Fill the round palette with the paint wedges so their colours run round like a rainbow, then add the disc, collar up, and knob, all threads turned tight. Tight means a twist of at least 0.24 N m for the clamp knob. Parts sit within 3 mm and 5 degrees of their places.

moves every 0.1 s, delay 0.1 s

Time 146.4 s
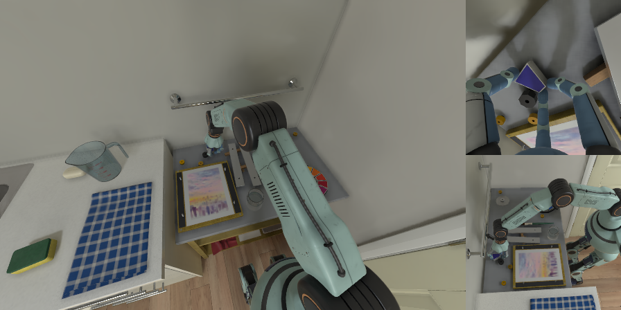C551 R472672389485599508559516421037t500449646i512508647m488506646e514564318

Rt500511499i499495500
Rt500511499i500494500
Rt500511498i499493499m501499500
Ri498492498m502498500
hold
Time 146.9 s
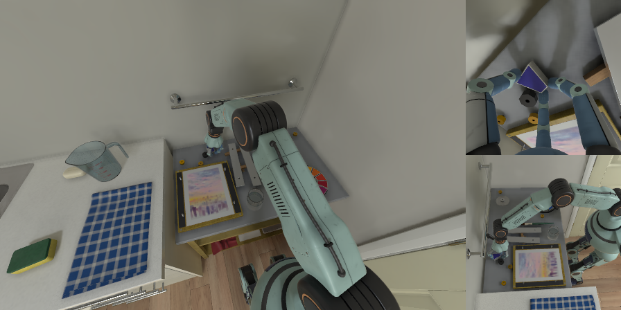C551 R472672389485599508559516421036t500453646i513510648m488508647e514564318

hold
R500501500
R500500500
R500498500
R500496500
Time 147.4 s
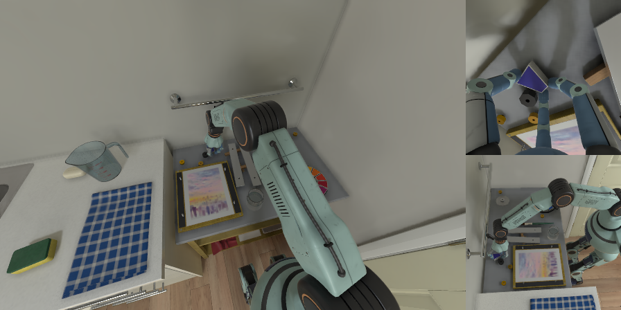C551 R472672389485599508559515421035t500453646i513510648m488508647e514564318

R500494500
R500493500
R500494500
hold
R500499500
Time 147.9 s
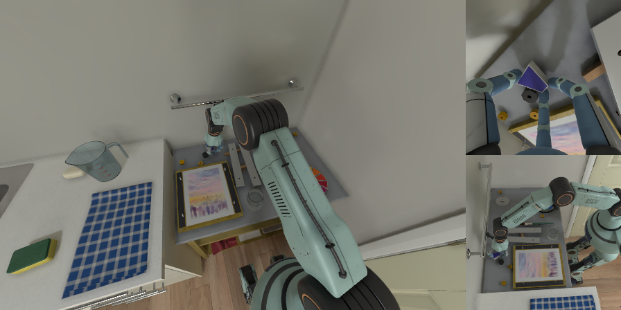C551 R472669389485599508559516421036t500453646i513510648m489508647e514562318

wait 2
R502490497
R505480492500501500500
R514473480499503500500
R526471469499505499500
R542478469499508499500
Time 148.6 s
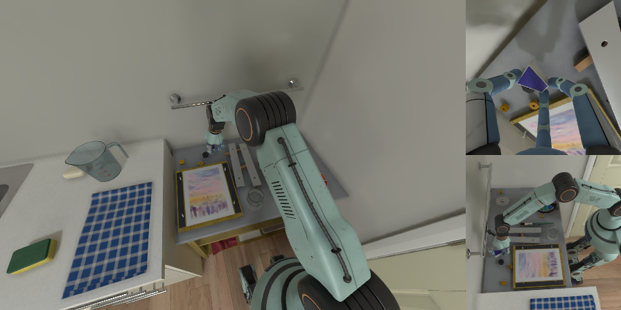C551 R475662385485599508558515420036t500453646i513510648m489508647e517554314

R554487474498510499500
R561494480497512499500
R563498484498512498500
R564500486498511498500
R562500486498510499500
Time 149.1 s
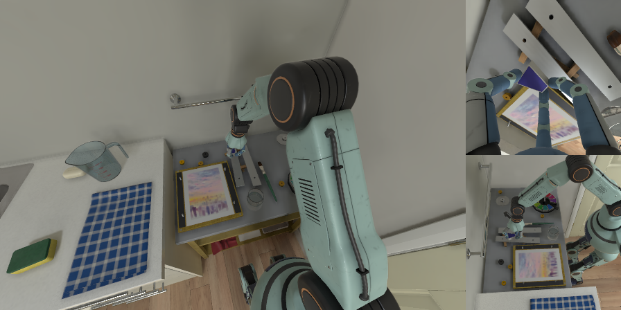C551 R503655372488599509542513410036t500453646i514510648m489508647e531535304

R564501486498510499500
R564501486498510498500
R564500486499510498500
R562502486499510498500
R560510486499510498500
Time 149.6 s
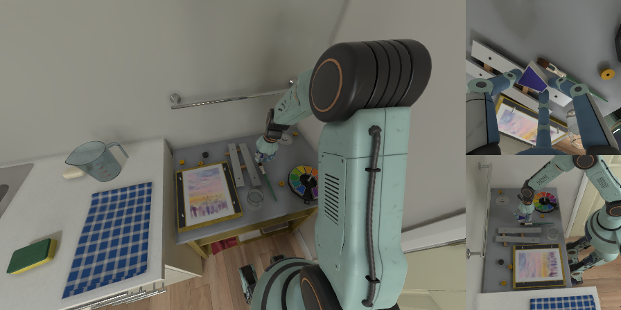C551 R537655364491599508524510403036t500453646i514510648m489508647e545529300

R552519487499509498500
R533526492499507498500
R515529497499505499500
R504522499
R500510500
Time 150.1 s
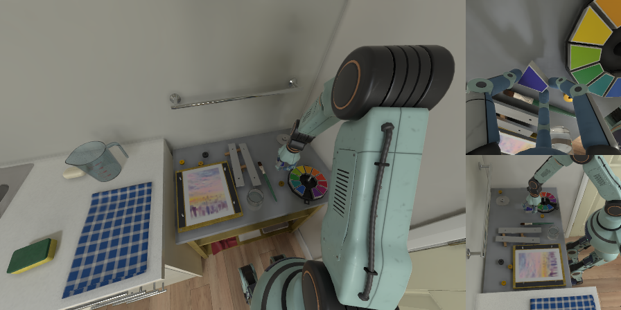C551 R560666359494600507510508401036t500453646i514510648m489508647e554533304

R499503500
R500502500
hold
hold
hold
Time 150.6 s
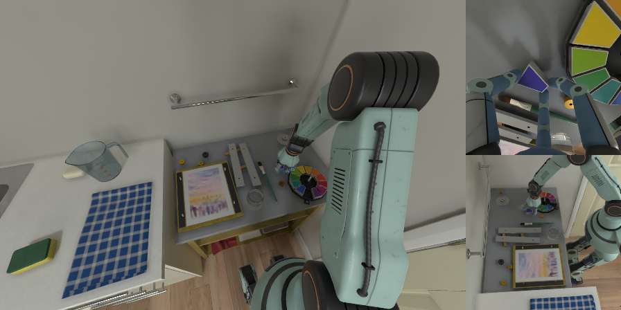C551 R560669359494600507509508401036t500453646i514510648m489508647e555534306

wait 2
R500503500
R500506500501501500500
R500506500
R500505500
R500504500
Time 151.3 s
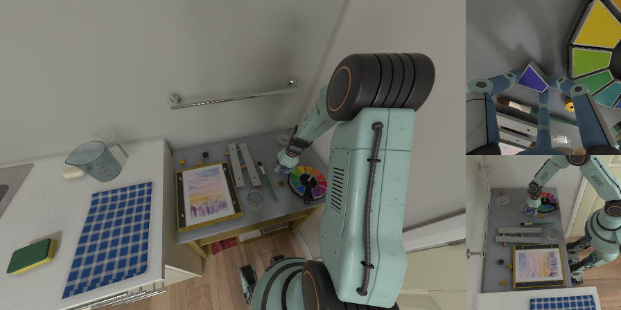C551 R560670359495600508509508401036t500453646i514510648m489508647e555535307

R500503500
hold
hold
Rt500491500i503502500m497502500
hold
Rt500491500
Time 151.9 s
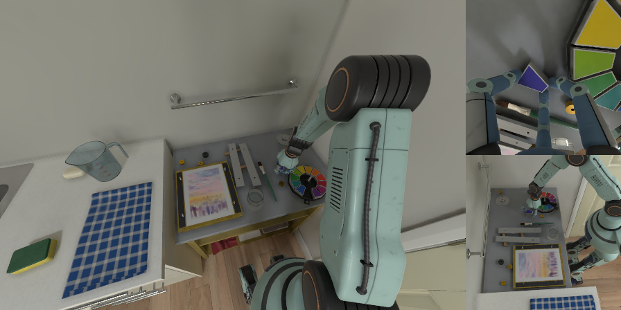C551 R560672359495600508508509401037t500452646i514510648m488508647e555536308

Rt500491500i503501500m497501500
Rt500495500i503501500m497501500
Rt500496500i504500499
Rt500498501m497501500
Rm497502500
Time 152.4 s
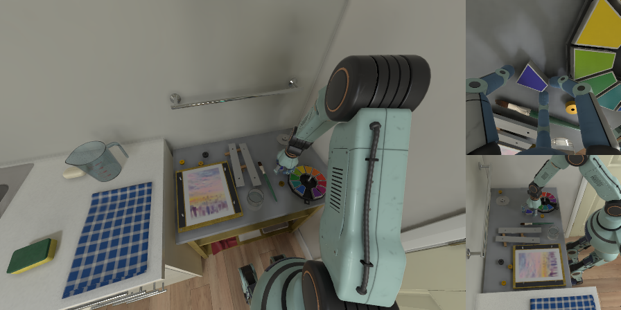C551 R560672359495600508508509401050t500440646i517510647m484510647e555536308

Ri504502501m497502500
Ri505503501m497502500
Ri506504502
Ri506505502
R501499500i504505502
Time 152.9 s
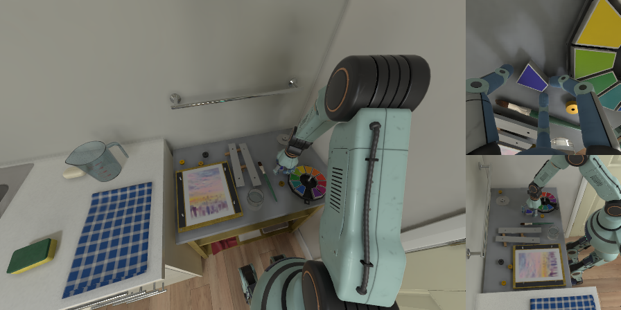C551 R560672359495600508508509401054t500439647i518510647m480512647e555536308

R501492499i504506502
R501484499500497500500
R500482500501482498500i504505501
R500486501501465496500t500499500i501500500
R500489502501455496500i501498499
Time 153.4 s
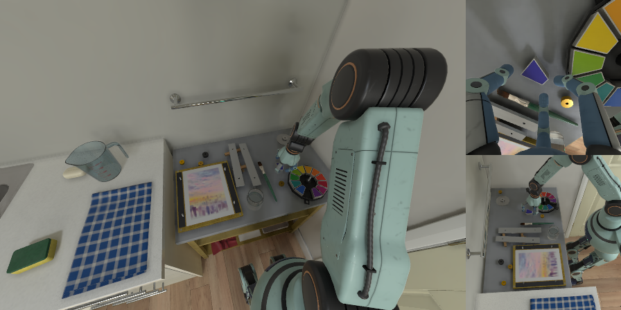C551 R560666359495600508527509404059t500439647i522517649m480513647e554533305

R500491502500452496500i500497499m499500500
R500491503500450496500i500497499
R500492505501451496500i500498499
R500493506501451496500
R500494507500450496500m500500499
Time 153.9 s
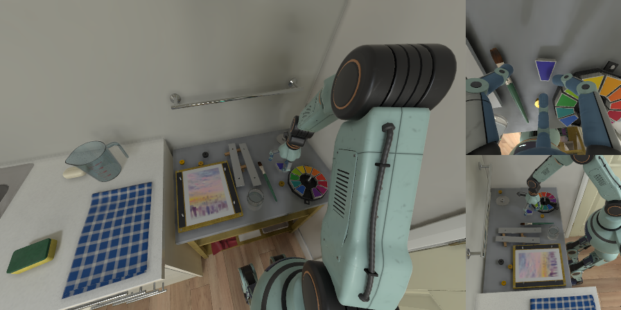C551 R560661361497600505592505461059t500438647i522513647m479513647e554531303

R500496508500450497500
R500497509500450497500
R501499510500450497500
R500500510499450498500
R500501509499451498500
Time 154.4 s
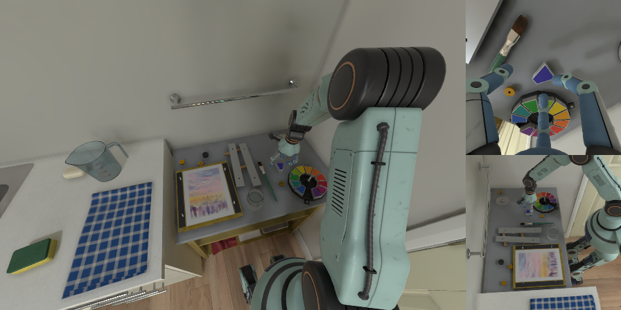C551 R560659365498600503586500551058t500438647i522512647m479513646e553532304

R501501509499451498500
R501502509499451498500
R500504508499454499500
R500506507500464499500
R500509504500476499500
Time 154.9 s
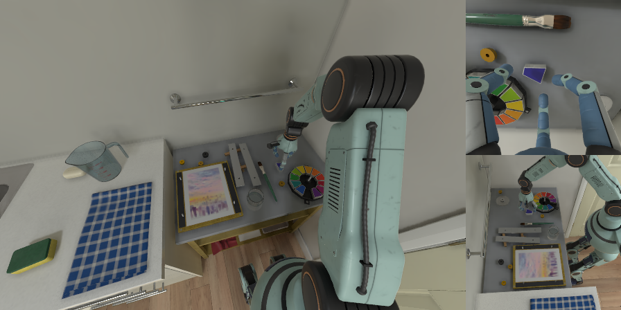C551 R560660370500600500516500599058t500438647i522512647m479513646e553536308

R500507501500488500500
hold
R500500500500500500500
hold
Rt500502500i498499501m502498501
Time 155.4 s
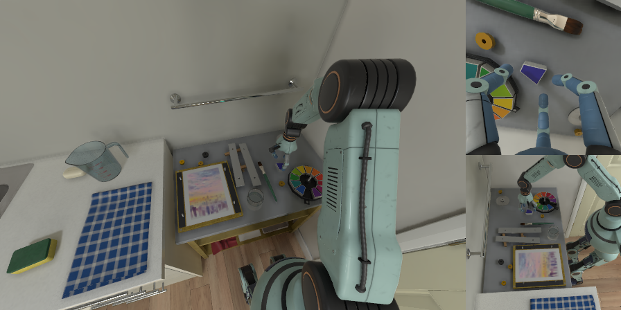C551 R560663371500600500500500600058t500438647i522512647m479513646e553538310

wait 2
Ri498499501m502499501
Ri497499500m502499500
Ri497498500
Ri496498499m503499500
Ri496498499m503499500
Ri496498499m503499500
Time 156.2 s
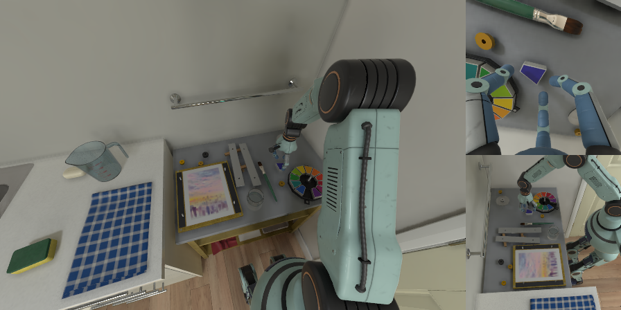C551 R560663371500600500500500600050t500440647i517510648m483510648e553538310

Ri496498499m503498499
Ri497498499m503498499
Rm503498499
hold
R500501500
R500505500m501499500
R500510501
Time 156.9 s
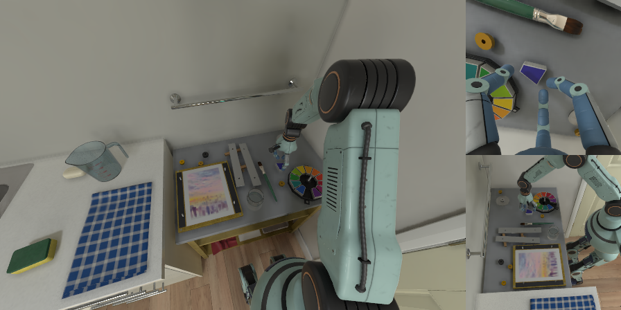C551 R560663371500600500500500600043t500440647i512507647m488507647e553538310

R500513501500499500500
R500513500
R500510500
R500508500
R500505500
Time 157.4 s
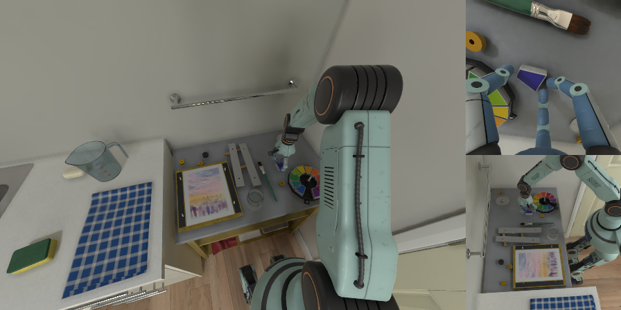C551 R560669371500600500499500600043t500440647i512507647m488507647e553541313

R500503500
hold
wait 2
Rt500509500
hold
Rt500509500
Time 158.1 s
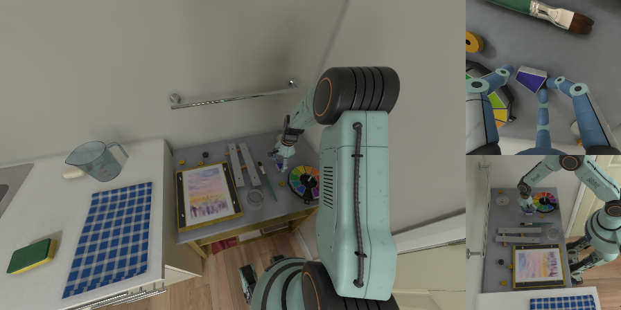C551 R560670371500600500499500600042t500441647i512507647m488507647e553542313

Rt500509500
Rt500509499
Rt500509499i499499500
Rt500509499i499498500
Rt500509499i498496499m500497499
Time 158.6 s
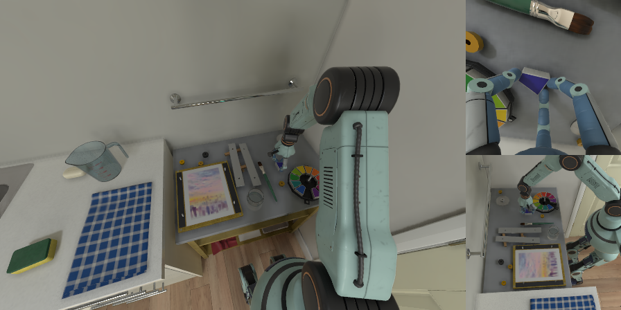C551 R560670371500600500499500600036t500452647i512509647m488508647e553542313

Rt500509499i498494499m500495499
Ri498494498m501494498
Rm502494498
hold
R500499500
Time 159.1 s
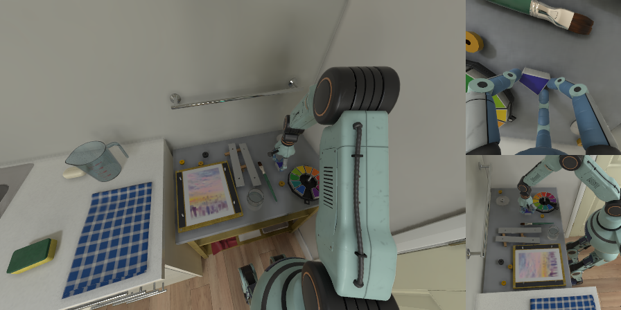C551 R560670371500600500499500600035t500452647i511508647m488508647e553542313

R500491500
R500483500500503500500
R501476497500517500500
R503475494499533500500
R507481486499543500500
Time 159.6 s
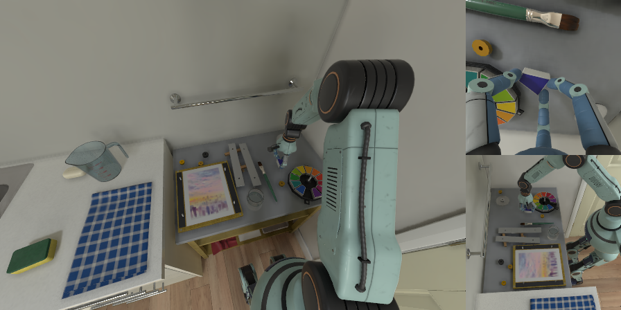C551 R561662370500600500517500598035t500452647i511508647m488508647e553538310

R510488480499547500500
R512493475499549500500
R513497474499550500500
R512499475499548500500
R512499475499548499500
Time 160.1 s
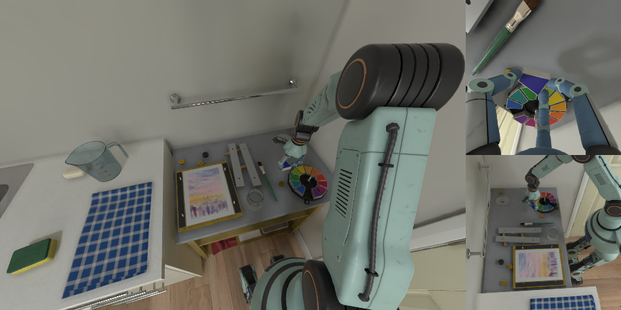C551 R567657358500600499587501549035t500452647i511508647m488508647e555531302

R513500474499550499500
R512500474499549499500
R513500474499550499500
R513500474499549499500
R513500474499550499500
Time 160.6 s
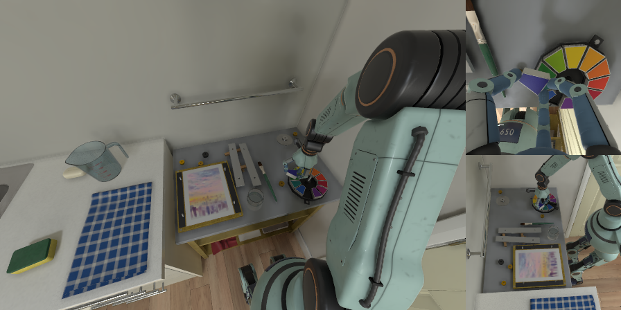C551 R573657346500600498595500469035t500452647i511508647m488508647e558526296

R512500474498549499500
R512500475498548498500
R513501474499550498500
R512502475499548498500
R512503476499546498500
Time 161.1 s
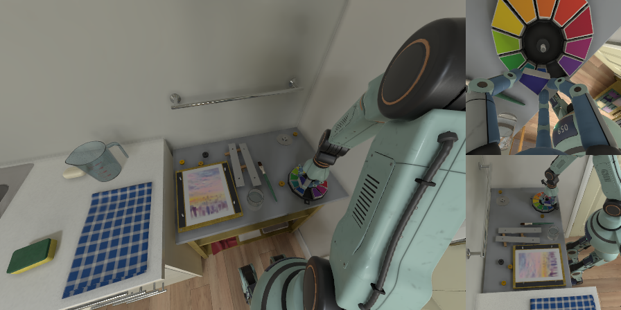C551 R580658330499600496523497403035t500452647i511508647m488508647e560522290

R509506481499536498500
R506510487499523499500
R503510494499511500500
R501506499
R500503500
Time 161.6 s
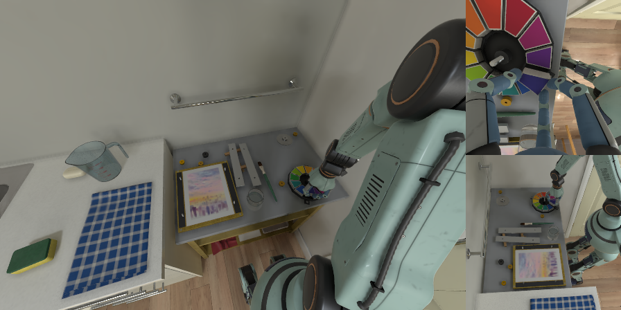C551 R584661323499600495476495403035t500452647i511508647m488508647e563522290

R500502500500500499500
hold
hold
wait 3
R500504499501500500500
R500508499502500500500
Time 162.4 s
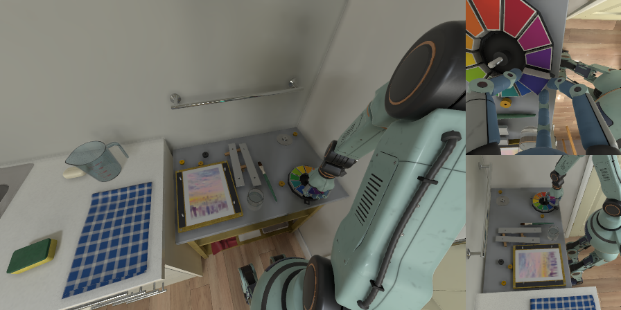C551 R584662323500600495476495403035t500452647i511508647m488508647e563523290

R500509499
R500507499501500500500
R500506499
R500506500
R500505500
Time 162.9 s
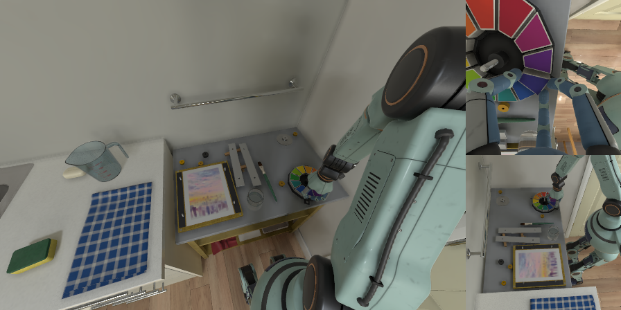C551 R584666322500600497476497403035t500452647i511508647m488508647e565524293

R500504500
R500503500
R500502500
hold
hold
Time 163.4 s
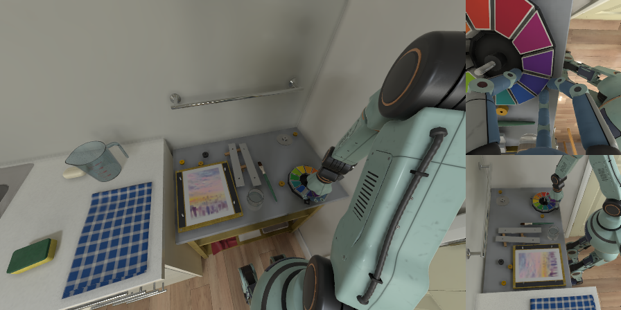C551 R584668323500600497476497403035t500453647i512508647m488508647e565526294

hold
Rt500492500i502501500m498501500
hold
Rt500492500
Rt500492500i502501500m498501500
Rt500495500i502501500m498501500
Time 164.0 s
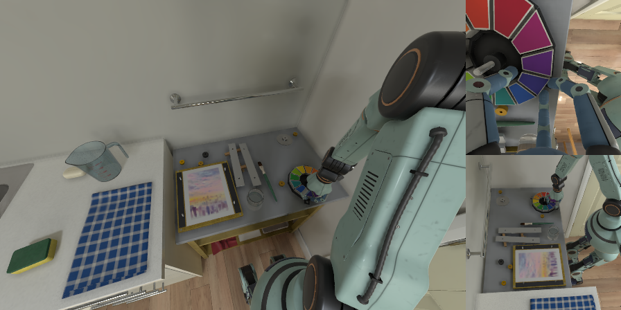C551 R584668322500600497476497403042t500445647i513509647m487509647e565526294

Rt500498500i502501500m498501500
Ri502501500m498501500
Ri503501500m497501500
Rt500501500
Ri503500500m497501500
Ri503500500m497501500
Ri503501500m497501500
R500499500m497501500
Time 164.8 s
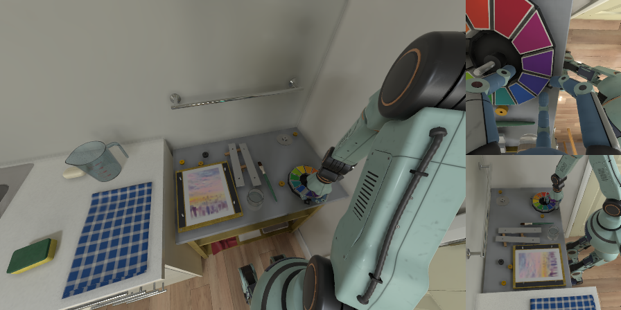C551 R584668323500600497476497403051t500442647i518511647m482511647e565526294

R500491500500499500500i503501500
R500482502500496500500i502501500
R499473509501488500500
R498468520502478500500
R497476537502471500500
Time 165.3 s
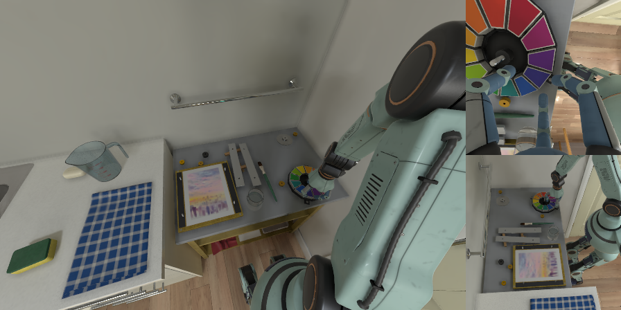C551 R584661324500600498485498401055t500442647i521512647m479512647e563522289

R496487552503466500500
R496495560503464500500
R496498561503464499500
R495500559503464498500
R495500559504464498500
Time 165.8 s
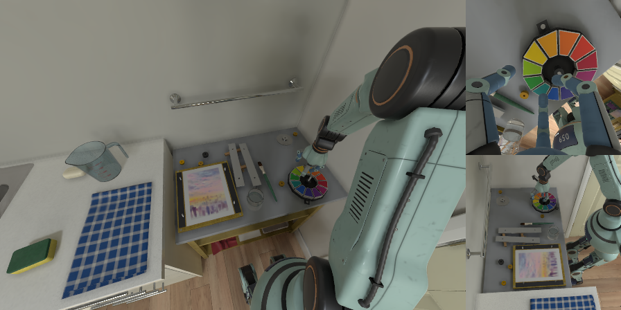C551 R582654351500600503545502411055t500442647i521512647m479512647e561526295

R496501560504464498500
R496501560503465498500
R496500560503465497500
R495500559504464496500
R495501559504464496500
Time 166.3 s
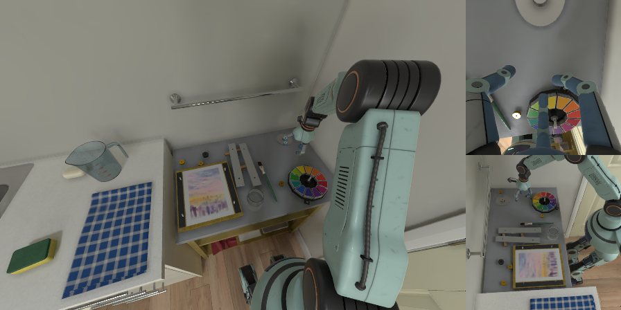C551 R579654383501600508591503458055t500442647i521512647m479512647e561540310

R496504559504464496500
R496512554504466496500
R497519546503469496500
R498524528503476496500
R500524512502485498500
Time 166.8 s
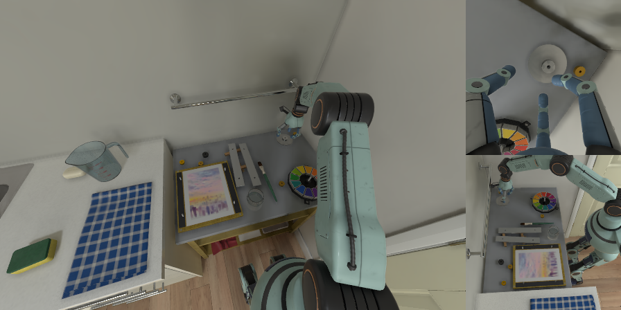C551 R577658413501599513598496521055t500442647i521512647m479512647e562563325

R500516503502493499500
R501505501501498500500
R500500500
hold
Rt500509500i502501499m498502499
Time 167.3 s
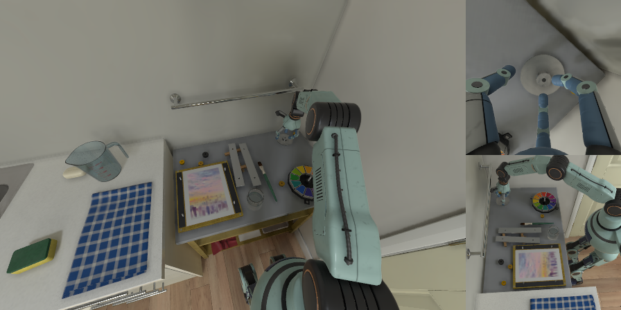C551 R577665416501599515593494535055t500442647i521512647m479512647e562569328

hold
Rt500509500m497502500
Rt500508500i503502501m496502501
Rt500507500i504502501m496502501
Rt500507500m496502500
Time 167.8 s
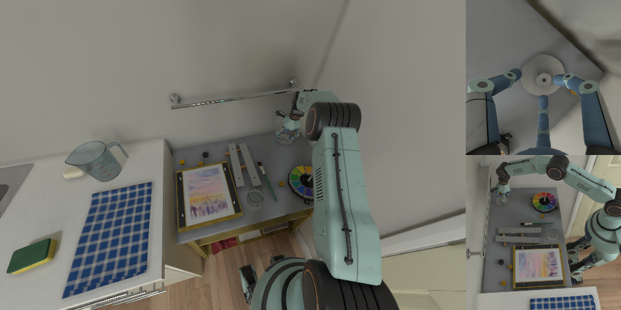C551 R577665416501599515594494535052t500454647i524514646m476514646e562569328

Rt500506500i503502500
Rt500506500
Rt500506500
Rt500506500
Rt500506500
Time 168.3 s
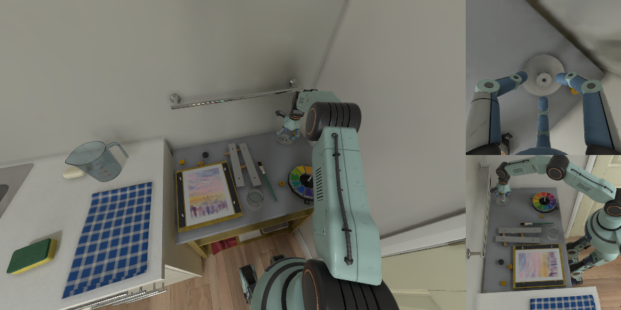C551 R577665416501599515594494535052t500462647i527516647m473516646e562569328

hold
hold
R501505501t500502499i498499499m501499500
R501510502t500501500i499500500
R501513502
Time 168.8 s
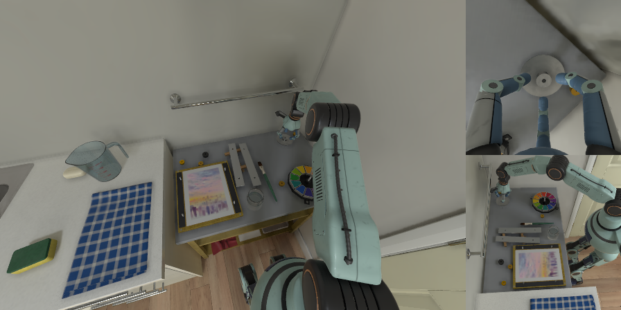C551 R577666416501599515594494535047t500469646i527516646m473516646e562569328

R501512502i501500500
R501510501m499500500
R500508501
R500505501
R500503501
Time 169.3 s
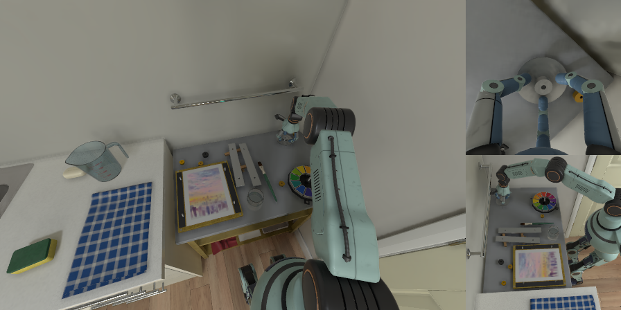C551 R577671417501599515594494535047t500469647i527516646m473515646e563574329

Rm500501501
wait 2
Rt500512500i490495500m509496501
Rm510495501
Rt500511499i490494500m510495500
Rt500505500i496497500m504497500
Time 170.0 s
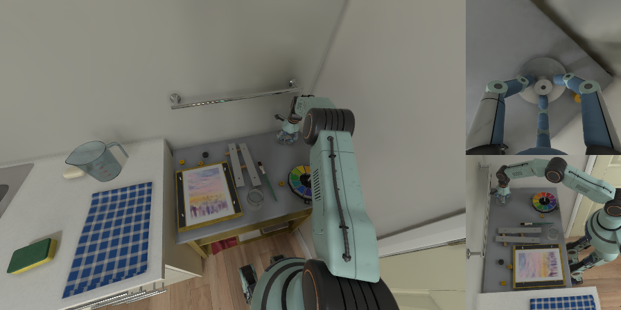C551 R577671417501599515594494535033t500477647i522513647m478513647e563574330

Rt500503499i498499499m502498499
Rt500508497i492495496m508495496
Rt500512494i486492492m514491492
Rt500514493i484491491m516490491
Rt500513494i485491492m515490492
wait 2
R500492499500499500500
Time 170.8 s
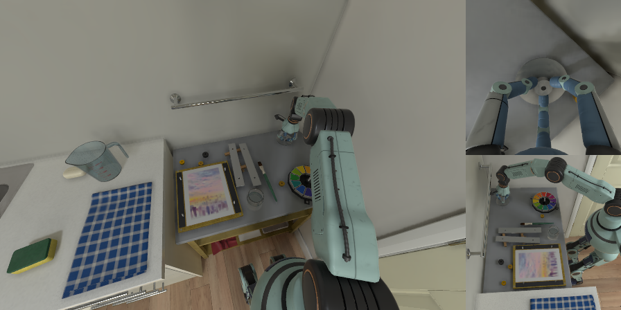C551 R577672417501599515594494535024t500481646i517511646m482511646e563574330

R501482497500498500500
R502466491500495500500
R503456482500492500500
R505457467500490500500
R508469452500489500500
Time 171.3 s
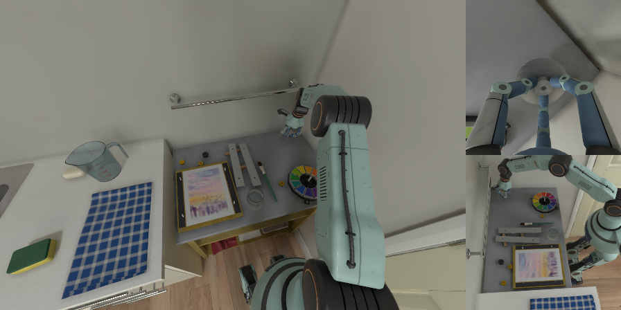C551 R578659413499599516591494542024t500481646i517511646m482511646e563563325

R510484443499489500500
R510494439499489500500
R510499438499489500500
R511499436499489500500
R510500438499490501500
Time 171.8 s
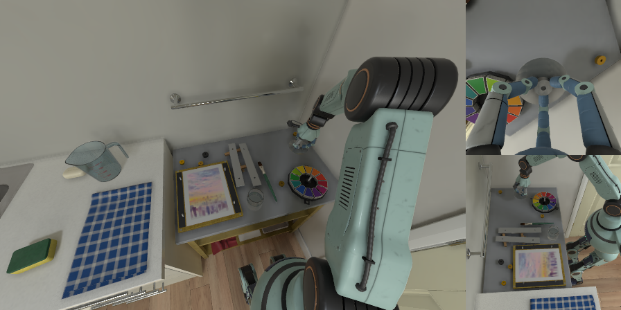C551 R583651380496599516579494561024t500481646i517511646m482511646e564536307

R510501439499490501500
R510501440499489500500
R510502443499490500500
R507505456500492500500
R505508471500495500500
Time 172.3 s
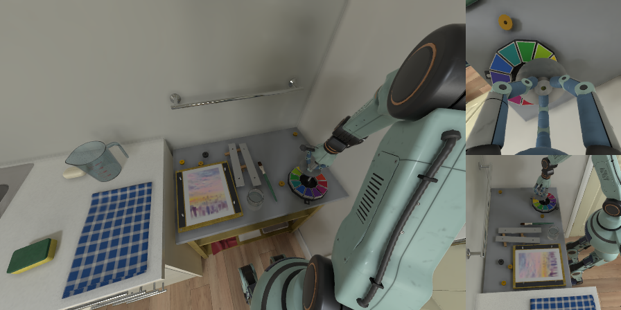C551 R588651351493599515567494574024t500481646i517511646m482511646e565523291

R503508485499497500500
R501506496
R500504500
R500502500
R500501500
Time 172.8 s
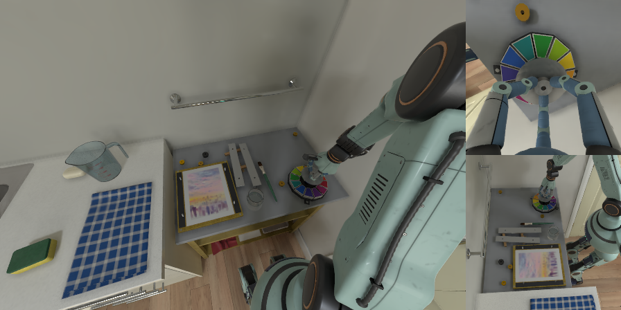C551 R589654343492599514563494577024t500481646i517511646m482511646e566523289

hold
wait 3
R500501500
R499503500
R499504500499500499500
R499504499
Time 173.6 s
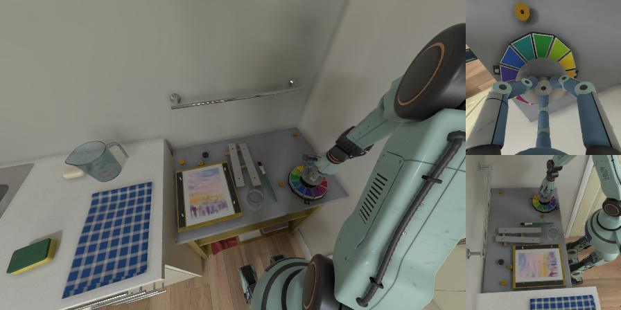C551 R589655343492599514563494577024t500481646i517511646m482511646e567523290

R500503499
R500503500
R500504500
R500504500
R500502500
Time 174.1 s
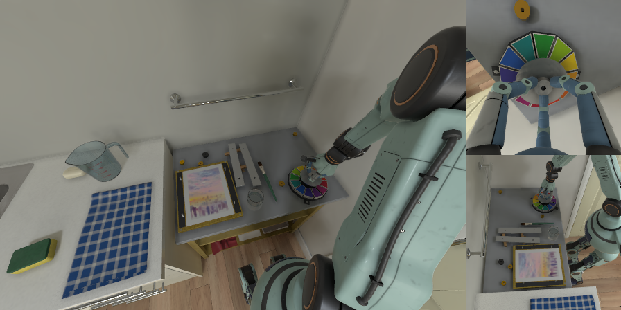C551 R589657343493599513563494577024t500481646i517511646m482511646e567524292

hold
R500500500
Ri486490492
hold
R500503500
R500506500
R500507500500500501500
